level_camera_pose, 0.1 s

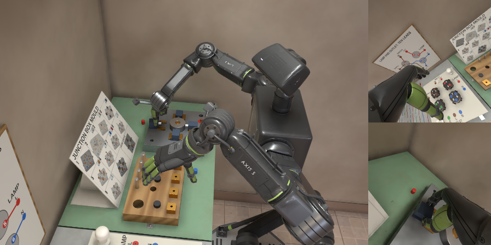R -104 1096 1346, -4 100 -2, -3 2 100, 28, tips 15 25 124, 23 68 125, 7 68 125, -10 43 56, -22 42 51. L -13 702 633, 0 100 0, 100 0 -10, 96, tips 15 12 123, 21 -106 124, 4 -106 125, -13 -107 122, -28 -104 102. Base. Camera 1173, 2 63 77, 100 -3 0
R474774586496600498497502600028t500500500i500500500m500500500r500500500l500500500 L497676408500600500600500490096t500500500i500500500m500500500r500500500l500500500 B500500500

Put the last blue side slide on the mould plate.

R476775586495600498504503600013t502528491i498485496m499485494 L497675408
